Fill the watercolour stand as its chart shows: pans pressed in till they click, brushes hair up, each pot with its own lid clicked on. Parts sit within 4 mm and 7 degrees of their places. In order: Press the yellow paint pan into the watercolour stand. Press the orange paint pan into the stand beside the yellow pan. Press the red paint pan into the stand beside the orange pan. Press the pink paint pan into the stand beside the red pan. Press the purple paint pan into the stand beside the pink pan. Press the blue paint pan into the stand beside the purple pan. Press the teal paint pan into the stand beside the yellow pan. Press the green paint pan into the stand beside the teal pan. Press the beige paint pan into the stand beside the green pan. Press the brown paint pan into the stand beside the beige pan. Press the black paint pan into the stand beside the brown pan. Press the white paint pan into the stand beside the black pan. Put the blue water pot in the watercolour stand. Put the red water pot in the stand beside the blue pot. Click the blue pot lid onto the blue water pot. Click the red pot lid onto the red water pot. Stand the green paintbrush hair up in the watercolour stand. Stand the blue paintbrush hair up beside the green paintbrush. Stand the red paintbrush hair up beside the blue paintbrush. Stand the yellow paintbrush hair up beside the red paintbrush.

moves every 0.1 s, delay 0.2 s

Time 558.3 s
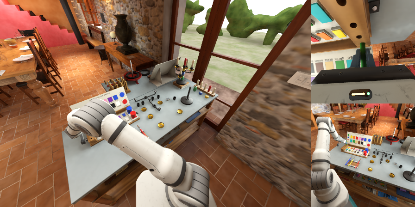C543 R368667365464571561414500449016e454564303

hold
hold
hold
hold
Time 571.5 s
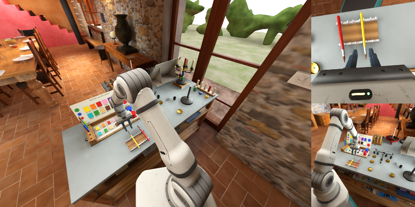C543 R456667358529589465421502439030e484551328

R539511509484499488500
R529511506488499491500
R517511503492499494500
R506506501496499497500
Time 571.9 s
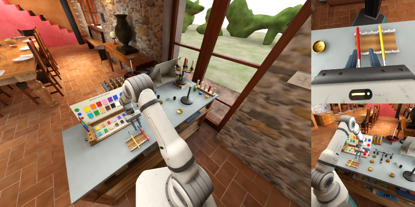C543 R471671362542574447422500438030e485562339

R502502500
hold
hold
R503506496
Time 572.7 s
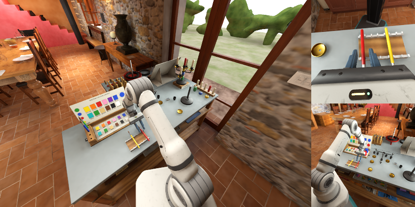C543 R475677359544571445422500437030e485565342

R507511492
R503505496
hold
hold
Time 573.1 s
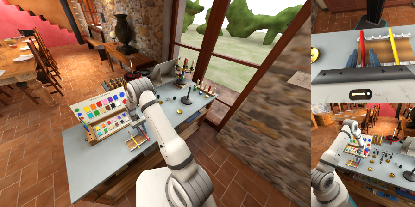C543 R478682355544571444422500438030e485566342

R500499500500500500469
hold
hold
R500500500
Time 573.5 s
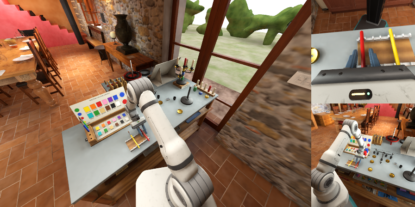C543 R478682355544571444422500438021e485566342

hold
hold
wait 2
R497490500504500502500
R492479501508501505500
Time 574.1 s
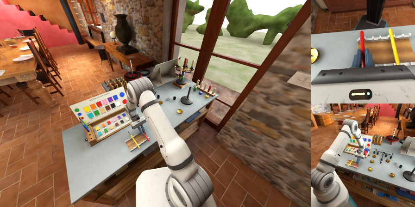C543 R478682355544571444422500438009e485566342

R481471500512501508500
R470472499514501510500
R461477498516501511500
R457481497517501512500
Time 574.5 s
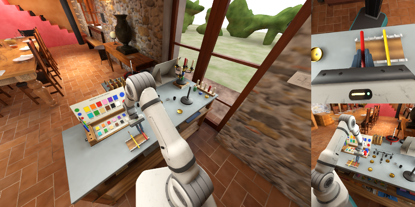C543 R471672355536582456421501439009e487553333

R455486498517502512500
R454489498516502512500
R453491498516501512500
R452491497517501511500
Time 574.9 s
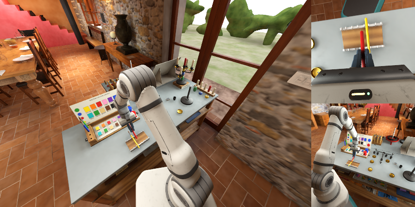C543 R453666354520595476419502441009e486544321

R452491498517502511500
R452491498517502512500
R453490498517501512500
R452490497517501512500
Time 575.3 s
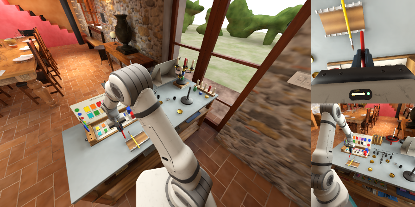C543 R434663353505600499418503444009e484540311

R452489498517501512500
R452489498516501512500
R452489498516501512500
R453489498517501512500
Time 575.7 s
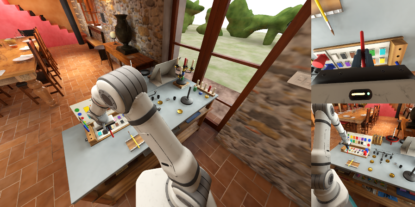C543 R414658352488597523416503446009e480538303

R453489497517501512500
R452488497517501512500
R452489497517502512500
R455492498516502511500
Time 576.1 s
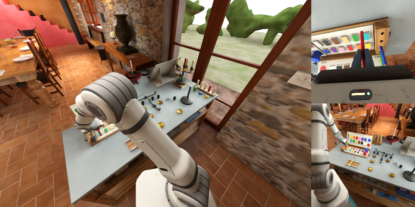C543 R394654351474585545415502447009e473541297

R466497499513501509500
R479503500509500507500
R491504500
hold
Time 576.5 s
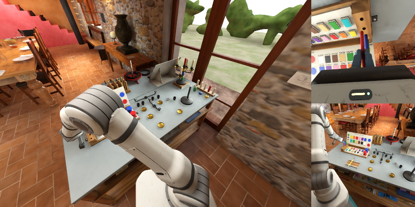C543 R380653350465572560414500449009e466546294

hold
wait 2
R501503501
R501506501
R501509501
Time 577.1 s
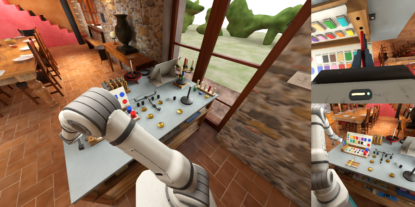C543 R380653350464571560414500449009e465547294

R500509500
R500509500
R500508500
hold
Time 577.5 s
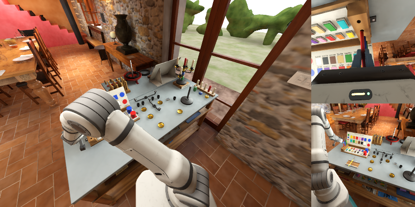C543 R380657350464571560414500449009e463549294

hold
hold
R500508500
R500516500
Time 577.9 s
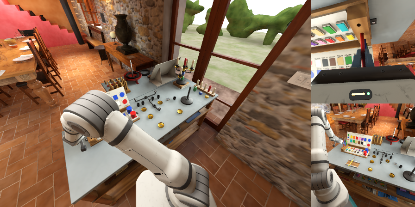C543 R380658350464571560414499449009e463549295

R500520500
R500516500
R500511500
R500507500
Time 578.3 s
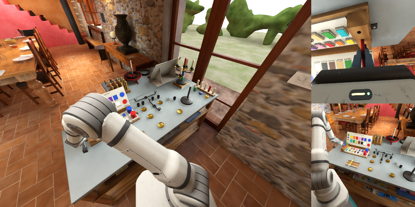C543 R380665350464571560414500449009e460553296

hold
hold
R501501500500500500518
hold
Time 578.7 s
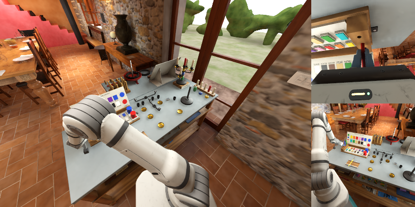C543 R380667350464571561414500449009e459554296

hold
hold
R500500500
hold
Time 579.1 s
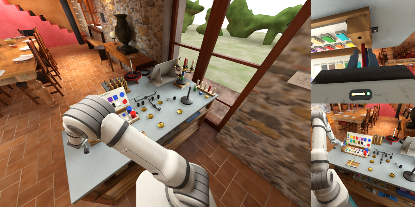C543 R380667350464571561414500449027e459554296

hold
hold
R505489491
R510479482
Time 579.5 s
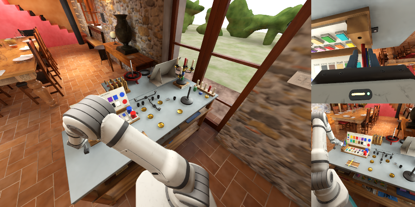C543 R380667350464571561414500449027e459554296

R517472475497500498500
R522475476493500495503
R528484484488500492500
R533494491485499489500
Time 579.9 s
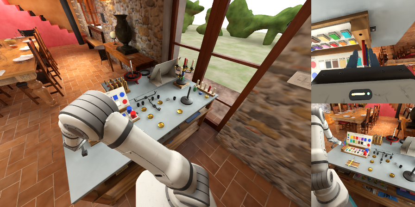C543 R386658342466574557414500449027e466545291

R534502499483498488500
R534507502483498488500
R534509504483499488500
R534509505483499488500
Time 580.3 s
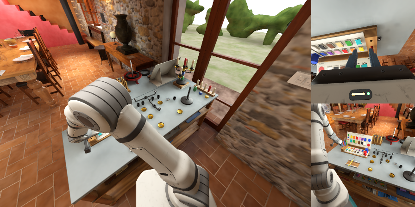C543 R399657340478589539415502447030e474539294

R533509505483499488500
R533510505483499489500
R533510505483499489500
R533509505483498488500
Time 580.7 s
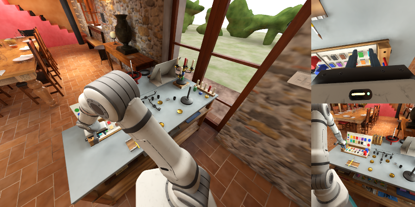C543 R413661342493598516416503445030e477539301

R533508505483498488500
R533508505483498488500
R534507505483499488500
R534507505483499488500
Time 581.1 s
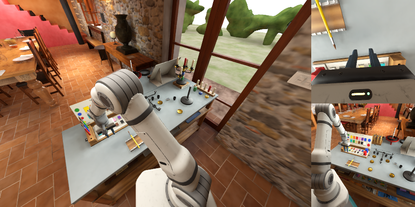C543 R427664344509599492418503442030e478543310

R533507505483499489500
R533506505483499489500
R533506505483499488500
R533507506484498488500
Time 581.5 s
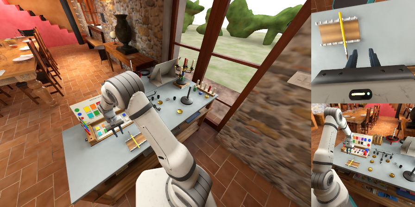C543 R440667347524592469420501440030e478550320

R532509506484498488500
R529510505484499489500
R521510503487499491500
R512509502492499494500
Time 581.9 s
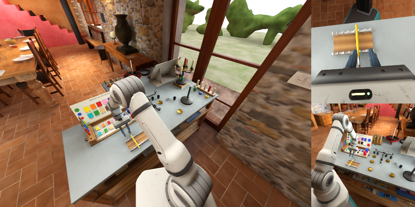C543 R453671349539577450421500438030e476560331

R504505500496499497500
hold
R500500500
hold
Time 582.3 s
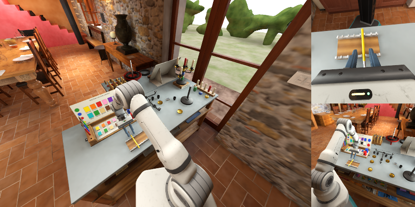C543 R456673350544571444422500438030e475565334

R501501499
R504505495
R507511491
R510516486
R512519483
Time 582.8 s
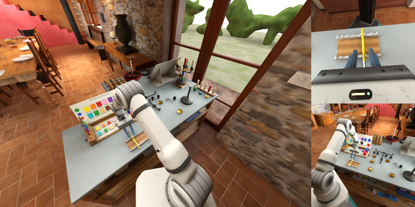C543 R457674348544571445422500438030e475565334

R511516486
R507511491
R503505496
R501502498
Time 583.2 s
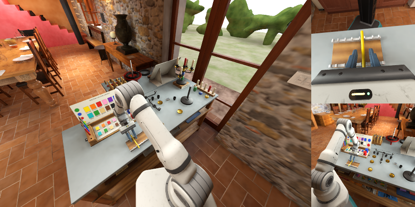C543 R461681343544571445422500438030e475566334

hold
R500500500500500500469
hold
hold
hold
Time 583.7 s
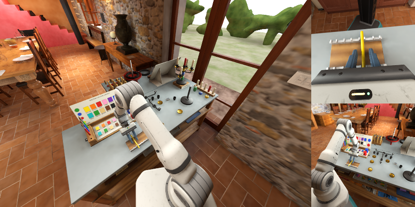C543 R462682342544571445422500438030e475566334

hold
hold
hold
hold
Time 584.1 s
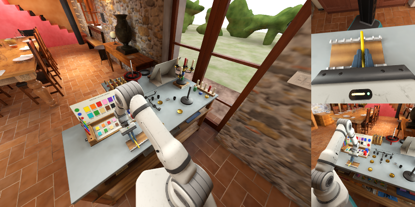C543 R462682342544571445422500438008e475566334

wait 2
R499490500503500502500
R496480500507501504500
R491471501512501507500
R485470501515501510500
